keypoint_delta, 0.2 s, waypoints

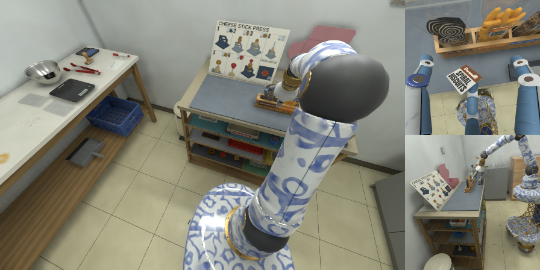R 355 509 541, 19 93 33, 55 18 -82, 105, tips 0 -86 146, 71 41 147, 12 -7 128. Base. Camera 1437, 0 82 58, 100 0 0

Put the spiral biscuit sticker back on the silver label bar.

R501505484511485514509495526t500500500i500500499m500500500 B500500500
